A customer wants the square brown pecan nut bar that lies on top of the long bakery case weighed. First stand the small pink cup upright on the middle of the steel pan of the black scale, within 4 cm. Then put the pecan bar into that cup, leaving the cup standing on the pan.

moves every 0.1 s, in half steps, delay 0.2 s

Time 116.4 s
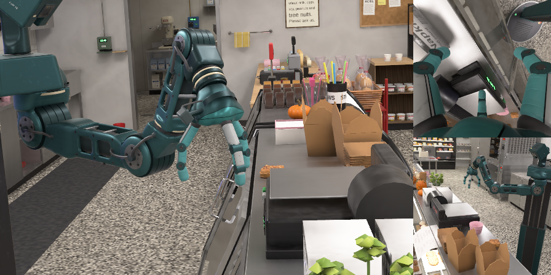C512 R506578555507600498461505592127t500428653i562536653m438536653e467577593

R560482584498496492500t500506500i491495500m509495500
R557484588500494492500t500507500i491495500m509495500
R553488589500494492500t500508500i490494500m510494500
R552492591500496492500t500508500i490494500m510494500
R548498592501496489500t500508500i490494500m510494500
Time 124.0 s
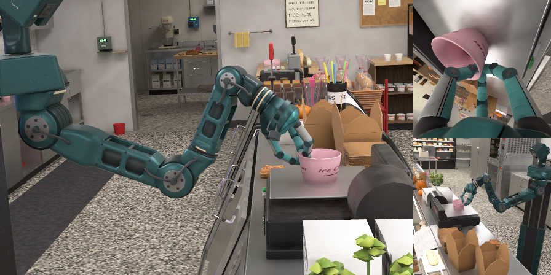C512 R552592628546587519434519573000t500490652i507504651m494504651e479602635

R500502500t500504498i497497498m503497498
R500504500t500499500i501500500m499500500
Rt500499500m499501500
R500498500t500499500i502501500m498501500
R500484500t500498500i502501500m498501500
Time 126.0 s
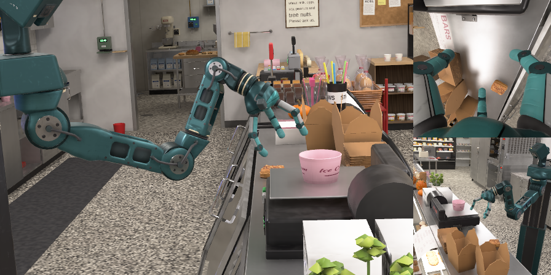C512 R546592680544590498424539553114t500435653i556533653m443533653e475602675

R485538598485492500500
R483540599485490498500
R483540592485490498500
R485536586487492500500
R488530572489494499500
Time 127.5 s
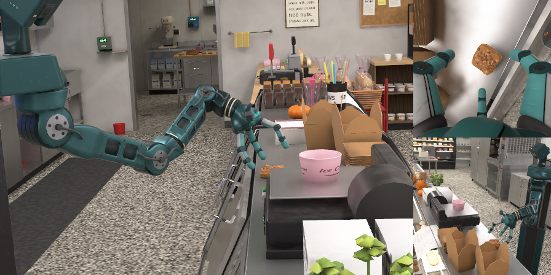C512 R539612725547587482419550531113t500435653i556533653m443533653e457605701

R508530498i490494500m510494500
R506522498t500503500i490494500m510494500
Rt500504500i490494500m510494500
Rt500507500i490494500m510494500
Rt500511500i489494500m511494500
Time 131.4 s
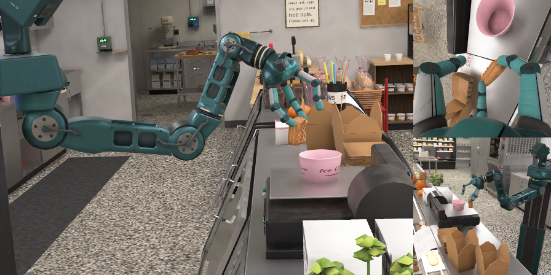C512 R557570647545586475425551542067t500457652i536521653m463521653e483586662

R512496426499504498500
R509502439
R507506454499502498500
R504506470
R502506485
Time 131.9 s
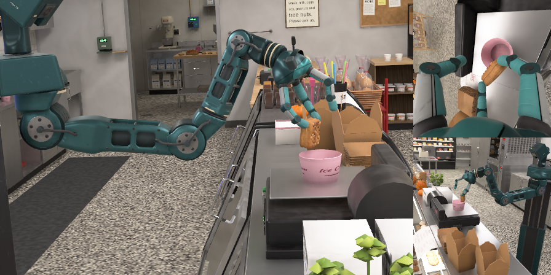C512 R560568625545585473427552544067t500457652i536521653m464521653e485583648

hold
hold
hold
hold
hold
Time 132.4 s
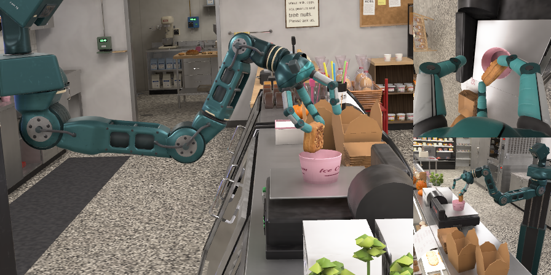C512 R561569619545585473428553545067t500457652i536521653m463521653e485583645

R498498501
hold
hold
hold
R509510495
R516524491
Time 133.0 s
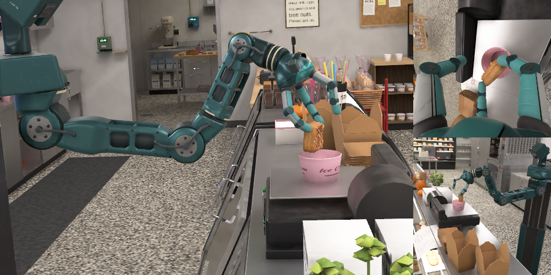C512 R561569620545585473428553544067t500457652i536521653m463521653e485583645

R514536492
R509542495
R501542498
R498540501
R498532501
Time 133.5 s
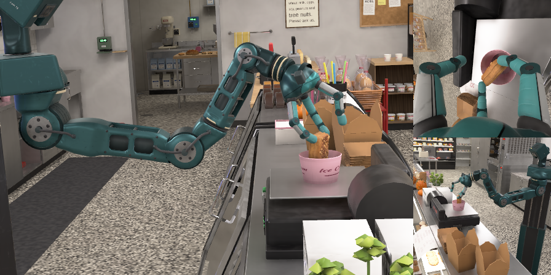C512 R564575618545585473428553545067t500457652i536521653m463521653e484588644

R498522501
R500510500
hold
hold
hold
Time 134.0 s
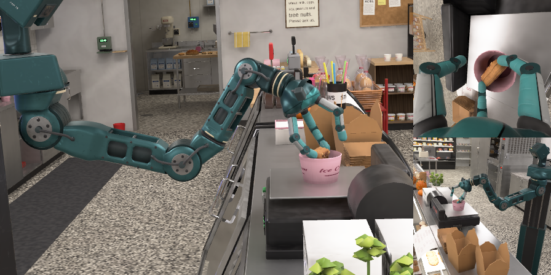C512 R564583618545585472428553544067t500457652i536521653m463521653e482594644

R498496501
R498494501t500498500i498499499m502499499
Rt500496501i503501500m498501500
R500492500t500494501i506503500m495503500
R500478500t500495500i506504500m494503500
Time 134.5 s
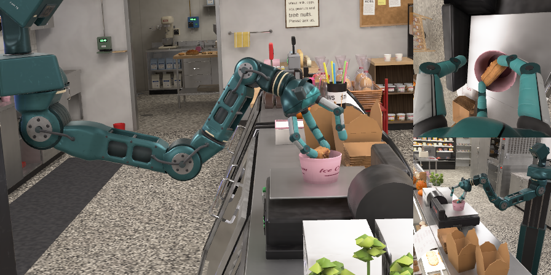C512 R564583618545585473428553544068t500457652i536521653m463521653e483594644

R496462501500502500500
R482442503500504500500
R469430507500506500500
R459434508500508500500
R456444507500510500500
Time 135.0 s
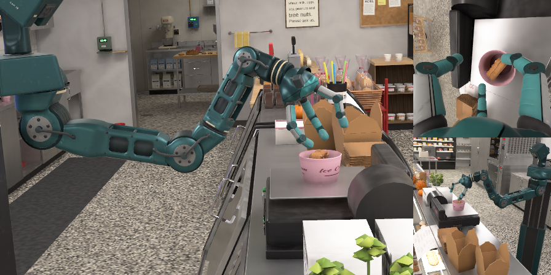C512 R563575618545585472428553546082t500451652i543525653m458524653e484588644

R462456507498508501500
R471468507499506502500
R484482503
hold
R499500498500500500500
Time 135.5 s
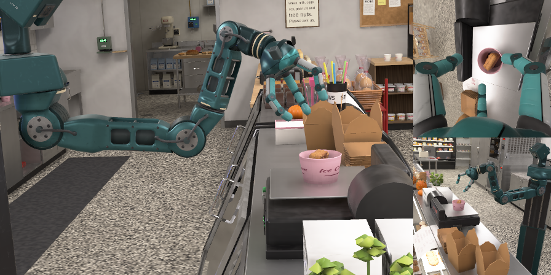C512 R552561620543585468432553550082t500451652i543525653m457525653e486580647

hold
hold
R501500502
hold
hold
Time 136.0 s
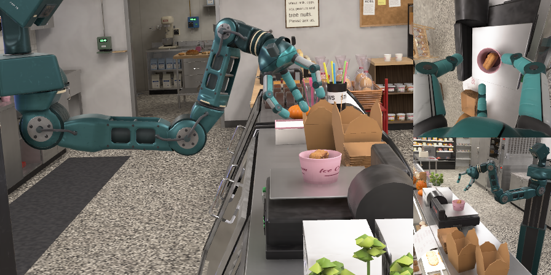C512 R552560620542585468432553551082t500451652i543525653m457525653e486579647

hold
hold
hold
hold
hold
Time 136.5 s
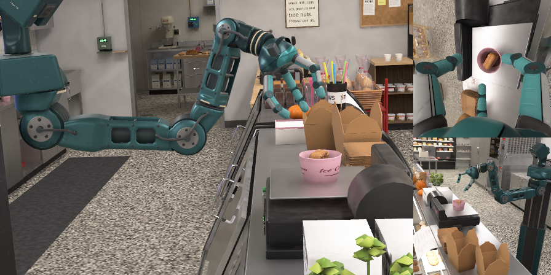C512 R552560620542585468432553551082t500451652i543525653m457525653e486579647

hold
hold
hold
hold
hold
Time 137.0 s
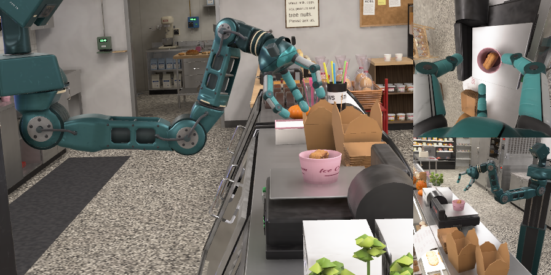C512 R552560620542585468432553551082t500451652i543525653m457525653e486579647

done
